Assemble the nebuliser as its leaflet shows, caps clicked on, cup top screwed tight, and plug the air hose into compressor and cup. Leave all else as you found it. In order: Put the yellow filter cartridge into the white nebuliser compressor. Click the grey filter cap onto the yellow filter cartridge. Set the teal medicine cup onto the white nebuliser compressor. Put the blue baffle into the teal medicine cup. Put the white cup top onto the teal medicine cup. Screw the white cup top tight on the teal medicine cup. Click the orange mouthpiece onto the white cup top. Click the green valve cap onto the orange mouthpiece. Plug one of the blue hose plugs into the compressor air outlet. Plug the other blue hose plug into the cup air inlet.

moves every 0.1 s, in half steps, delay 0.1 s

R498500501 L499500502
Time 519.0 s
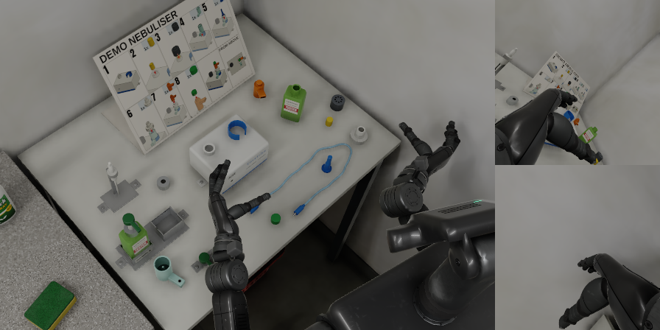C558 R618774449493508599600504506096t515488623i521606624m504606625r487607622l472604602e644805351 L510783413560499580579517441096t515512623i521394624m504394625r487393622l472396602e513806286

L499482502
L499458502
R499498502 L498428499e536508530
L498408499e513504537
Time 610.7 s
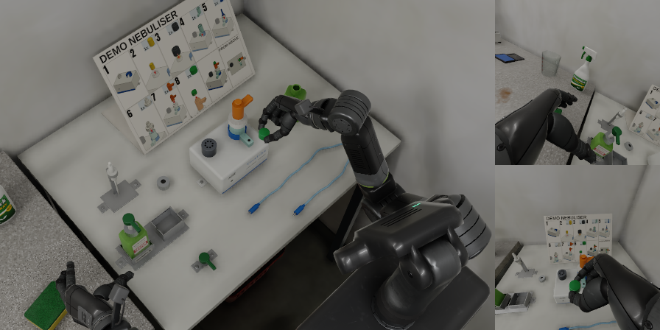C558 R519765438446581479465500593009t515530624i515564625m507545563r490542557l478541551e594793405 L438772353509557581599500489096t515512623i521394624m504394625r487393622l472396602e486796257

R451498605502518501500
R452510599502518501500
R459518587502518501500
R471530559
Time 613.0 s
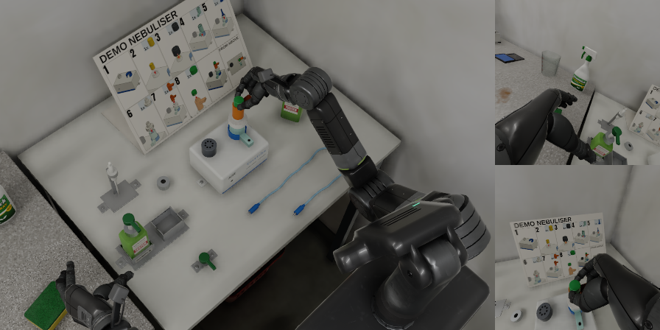C558 R506775464442581488480500598009t515530624i515564625m507545563r490543556l478542551e586789409 L438772353509557581599500489096t515512623i521394624m504394625r487393622l472396602e486796257

hold
hold
R503506499t504531487i506471487m499500501r500500501l501500501
R503512499t506543478i509460477
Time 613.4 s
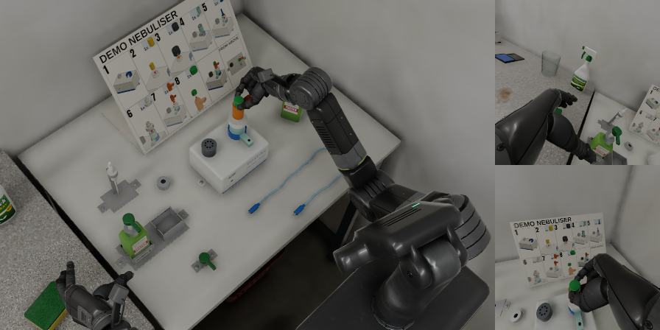C558 R506775464442581488480500598009t515530624i515564625m507545563r490543556l478542551e586789409 L438772353509557581599500489096t515512623i521394624m504394625r487393622l472396602e486796257

R503516499t506543477i509459476
R500518500m500501499r500500499
R500518500
hold
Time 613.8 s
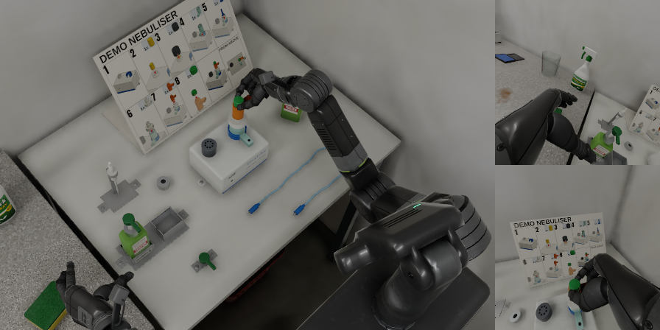C558 R507776464441580489480499598007t517532624i515564625m506545563r490543556l479542551e586790409 L438772353509557582599500489096t515512623i521394624m504394625r487393622l472396602e486796257

hold
Rt504540478i509457475
hold
R499510502t501522492i504476491
R499500502t500501500i500500501
R500496500t500499500i500501500
R500496500t500499500i499502500
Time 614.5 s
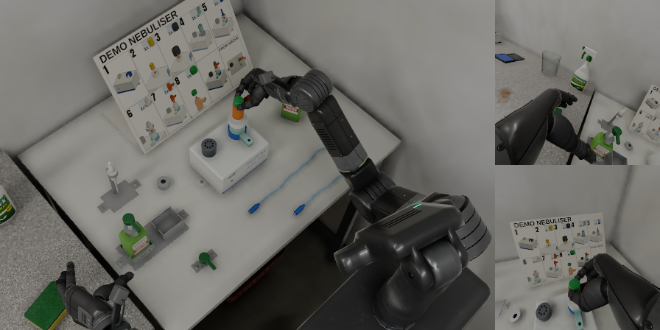C558 R507775464442580489480499598009t517531624i516565625m506545563r490543556l479542551e586789409 L438772353509557582599500489096t515512623i521394624m504394625r487393622l472396602e486796257

Rt501499499i500502499
Rt501499500i500502500
R506484501t500491500i500507500m500499504r500498503l500499501
R517462502t499490500i500505500m500498507r500497504l501497503
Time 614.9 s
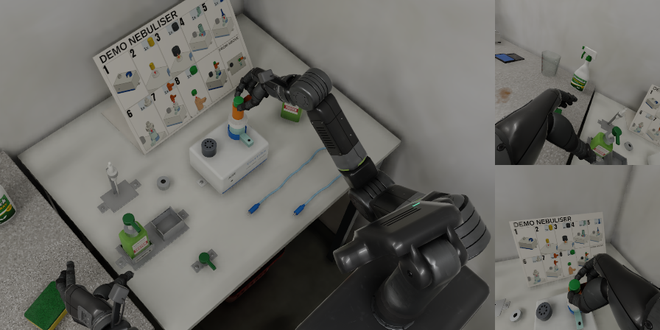C558 R507775464442581488480500598013t517529624i515568625m506545563r490543556l479542551e586789409 L438772353509557581599500489096t515512623i521394624m504394625r487393622l472396602e486796257

R525446504t498493500m500498507r500498506l501498505
R525444504m500499507r500500504l500499503
R519458503m500500505r500500503l500500502
R511478501r500500502l500500502
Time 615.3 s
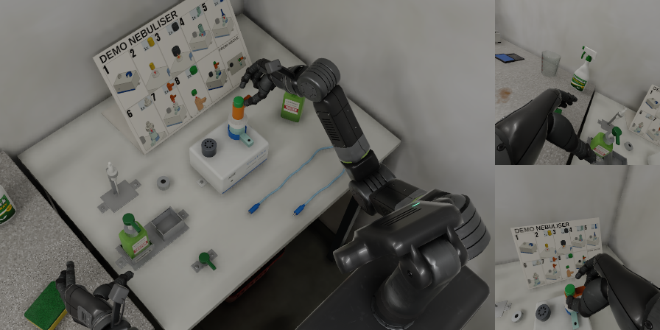C558 R510767465442581488480500598023t516520624i515573625m506543571r490541562l479539556e585786413 L438772353509557581599500489096t515512623i521394624m504394625r487393622l472396602e486796257

Rr500500502
Rr500500502l500500502
Rm500500501r500500502l500500502
B500501499
B496509491
